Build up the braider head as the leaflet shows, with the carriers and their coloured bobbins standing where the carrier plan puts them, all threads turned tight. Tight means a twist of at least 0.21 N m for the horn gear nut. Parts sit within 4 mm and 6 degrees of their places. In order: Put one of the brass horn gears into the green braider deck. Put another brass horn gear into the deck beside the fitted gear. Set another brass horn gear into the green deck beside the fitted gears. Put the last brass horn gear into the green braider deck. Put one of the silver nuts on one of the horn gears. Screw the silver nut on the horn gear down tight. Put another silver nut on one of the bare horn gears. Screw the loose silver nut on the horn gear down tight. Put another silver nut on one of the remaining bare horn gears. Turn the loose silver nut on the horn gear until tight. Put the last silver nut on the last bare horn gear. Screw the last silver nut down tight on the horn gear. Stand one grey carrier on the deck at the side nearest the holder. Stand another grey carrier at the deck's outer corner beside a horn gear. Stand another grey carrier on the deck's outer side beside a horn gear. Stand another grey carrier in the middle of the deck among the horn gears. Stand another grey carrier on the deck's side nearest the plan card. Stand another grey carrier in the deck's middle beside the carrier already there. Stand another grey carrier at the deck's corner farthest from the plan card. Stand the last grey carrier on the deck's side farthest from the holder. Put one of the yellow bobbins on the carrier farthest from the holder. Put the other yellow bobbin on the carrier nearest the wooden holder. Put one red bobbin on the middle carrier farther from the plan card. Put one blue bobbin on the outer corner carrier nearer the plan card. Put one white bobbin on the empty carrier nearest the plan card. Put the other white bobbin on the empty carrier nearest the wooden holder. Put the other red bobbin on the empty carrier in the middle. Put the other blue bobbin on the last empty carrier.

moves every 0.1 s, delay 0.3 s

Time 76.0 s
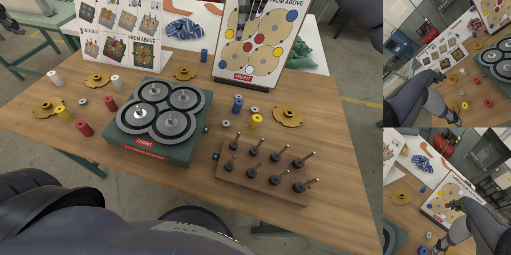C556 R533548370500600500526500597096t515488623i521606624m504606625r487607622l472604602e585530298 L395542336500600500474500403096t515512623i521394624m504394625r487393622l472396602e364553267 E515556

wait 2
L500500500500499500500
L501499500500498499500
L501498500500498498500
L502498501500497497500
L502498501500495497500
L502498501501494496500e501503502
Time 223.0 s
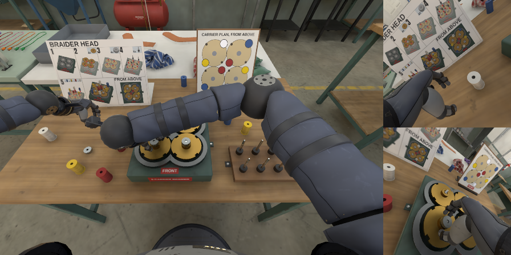C552 R466614327500600499524500597039t515520624i524574626m507575625r490540566l478539560e536556318 L395625363500600500504500400050t515486624i524421626m506421625r490460566l479461559e365553267 E500552

R501499500500475501500
R501500500500492501500
hold
hold
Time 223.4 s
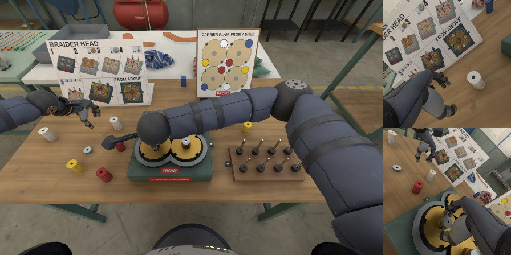C552 R467614327500600500460500592039t515520624i524574626m507575625r490540566l478539560e555560319 L395625363500600500504500400050t515486624i524421626m506421625r490460566l479461559e365553267 E500552

hold
Ri500498500m500499500
R500500500t500504500i500494500m500495500
Ri500494500
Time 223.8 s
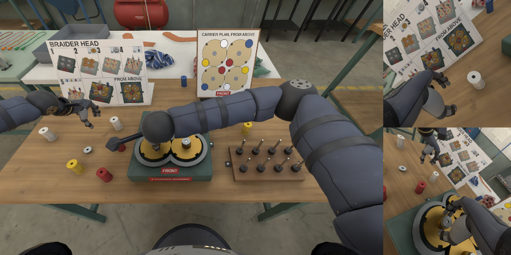C552 R467614327500600500457500590039t515520624i524574626m507575625r490540566l478539560e557560319 L395626363501600500504500400050t515486624i524421626m506421625r490460566l479461559e366553267 E500552

Rt500504500i500494500m500495500
Rt500503500i500494499m500495500
Rt500503500i500494500m500495500
Rt500504500i500499500m500495500
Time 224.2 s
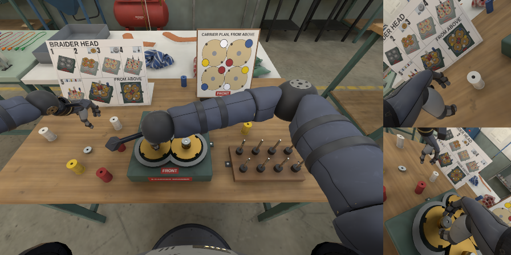C552 R466614327500600500457500590031t515523624i524568626m507570625r490540566l478539560e557560319 L395625363500600500504500400050t515486624i524421626m506421625r490460566l479461559e366553267 E500552

Rt500504499i499497499m499498499
Rt501513497i498493497m499495497r500500498l501500498
Rt502519495i498489497m499492496r500500497
Rt501514497i499492498m500493498l501501497
R500501500500513499500t501510498i499493499m500495499r500500497l501500497
R499501500499532499500r500500497
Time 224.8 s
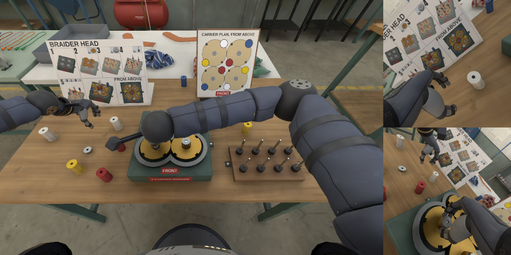C552 R466614327500600500457500590026t515525624i524565625m506567625r490540566l478539559e557560319 L395625363500600500504500400050t515486624i524421626m506421625r490460566l479461559e366553267 E500552

R499501500500544500500t501508498i499495498m500496499l500500498
R499502501500548500500t502504499i500498499m500497499r500501498e457511493
R501503500500549499500t503505499r500501499l500501499e456506491
R501503500499549499500t505507499r500501500l500501500e459496491
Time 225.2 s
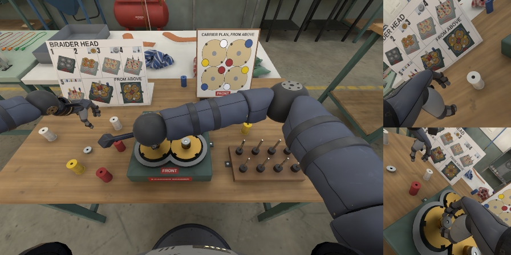C552 R466613327500600500487500599022t514527624i524562625m506566625r490540561l479539556e547563319 L395625363500600500504500400050t515486624i524421626m506421625r490460566l479461559e365553267 E500552

R501502500499549499500t505509498i499499500m500495499e462479492
R502502499500548499500t502505499e466469492
R501502499500536500500r500500501e476478493
R500502499500517500500l500499501
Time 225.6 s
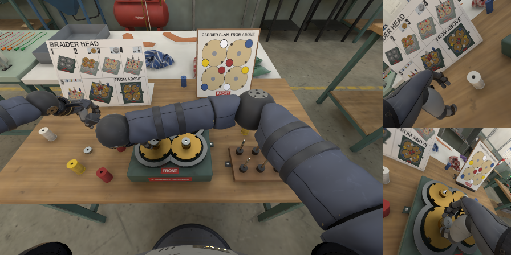C552 R466614327500600500549500587022t515527624i524562625m506567624r490541560l479540555e533563316 L395626363500600500504500400050t515486624i524421626m506421625r490460566l479461559e366553267 E500552

Rt503506499
R501502498t502507499m499493499
Rt501508498i500499500r500500499l501500499
Rt500504499m500497499
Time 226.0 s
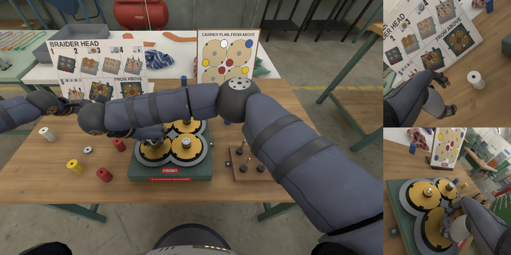C552 R466614328501600501585499553022t515527624i524561625m507567625r490541561l478540555e523554313 L395626363501600500504500400050t515486624i524421626m506421625r490460566l479461559e366553267 E500552

Rt499500500i500501500m500500499r500500501l500501500
Rt499498500i500502500m500502500r500500501l500500501
Rt500497500i500504500m500503500
Rt500496500i500505500m500504500
Rt500493500i500512501m500506500r500500501l500500501
Rt500496500i500512501r500500502l500500502
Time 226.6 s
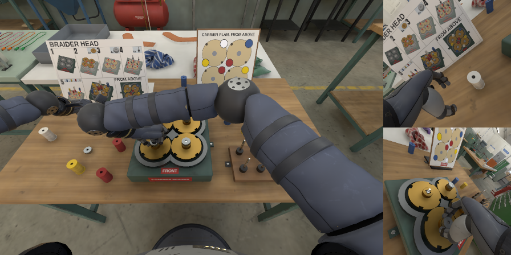C552 R466614328501600501585499553023t516526624i524561624m507568625r490541562l478540555e523554313 L395626363501600500504500400050t515486624i524421626m506421625r490460566l479461559e366553267 E500552

Ri499510500r500499503
Ri500503500r500500502l500500502
Rt499499500r500500502
R501500499r500500502
